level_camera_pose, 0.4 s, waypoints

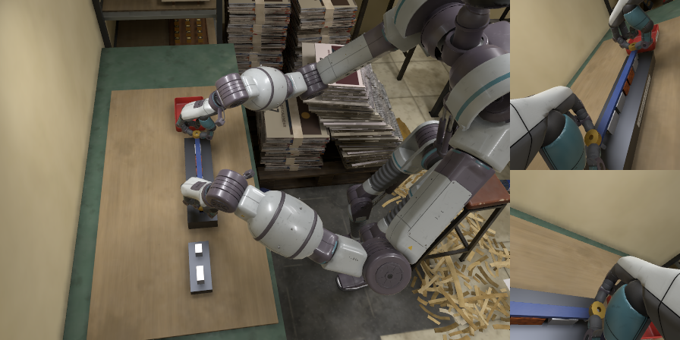R -135 1040 925, 0 100 1, -95 0 30, 10, tips 25 35 133, 26 77 135, 9 54 87. L -98 1041 636, 1 100 0, 82 -1 -57, 8, tips 24 -38 132, 26 -79 134, 9 -54 84. Camera 1126, 5 80 60, 100 -6 0
R466760481500600501405500530010t500500500i500500500m500500500 L475760409501600500582499443008t500500500i500500500m500500500

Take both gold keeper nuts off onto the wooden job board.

R466759481499600500414499449000t501518493i503483492m500500493 L475760409501600500598499522000t503482492i503519491m500499495
